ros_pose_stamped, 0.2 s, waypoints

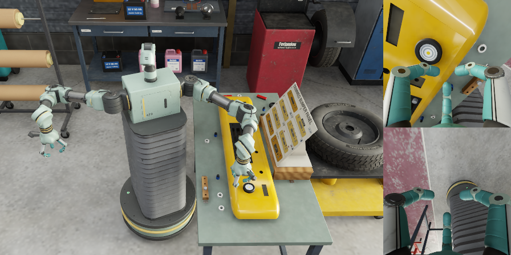R 60 -561 127, 0 0 -100, -61 79 0, 54, tips 0 -35 136, 30 17 136, -30 17 136. L 595 252 108, 0 0 -100, 62 -79 0, 33, tips 0 25 133, 21 -12 132, -21 -12 132. Base. Camera 1492 -407 1382, -70 31 -65, 39 92 2
right_pose: {position: {x: 0.0602, y: -0.5610, z: 0.1275}, orientation: {x: 0.323, y: -0.946, z: 0.001, w: 0.002}}
right_gripper: {position: 0.0541}
right_thumb: {thumb_x: 0.0000, thumb_y: -0.0353, thumb_z: 0.1362}
right_index: {index_x: 0.0304, index_y: 0.0172, index_z: 0.1358}
right_middle: {middle_x: -0.0302, middle_y: 0.0173, middle_z: 0.1356}
left_pose: {position: {x: 0.5951, y: 0.2518, z: 0.1082}, orientation: {x: 0.945, y: 0.327, z: 0.001, w: 0.001}}
left_gripper: {position: 0.0325}
left_thumb: {thumb_x: 0.0000, thumb_y: 0.0248, thumb_z: 0.1325}
left_index: {index_x: 0.0208, index_y: -0.0118, index_z: 0.1320}
left_middle: {middle_x: -0.0208, middle_y: -0.0122, middle_z: 0.1325}
base: {forward: 0.0000, left: 0.0000, turn_left: 0.000}

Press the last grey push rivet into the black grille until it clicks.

right_pose: {position: {x: 0.0605, y: -0.5606, z: 0.1276}, orientation: {x: 0.323, y: -0.946, z: 0.001, w: 0.002}}
right_gripper: {position: 0.0545}
right_thumb: {thumb_x: 0.0000, thumb_y: -0.0360, thumb_z: 0.1362}
right_index: {index_x: 0.0304, index_y: 0.0167, index_z: 0.1360}
right_middle: {middle_x: -0.0306, middle_y: 0.0168, middle_z: 0.1357}
left_pose: {position: {x: 0.5499, y: 0.1808, z: 0.1021}, orientation: {x: 0.945, y: 0.327, z: -0.001, w: 0.001}}
left_gripper: {position: 0.0344}
left_thumb: {thumb_x: 0.0000, thumb_y: 0.0254, thumb_z: 0.1326}
left_index: {index_x: 0.0217, index_y: -0.0124, index_z: 0.1323}
left_middle: {middle_x: -0.0221, middle_y: -0.0130, middle_z: 0.1327}
base: {forward: 0.0001, left: -0.0002, turn_left: 0.000}
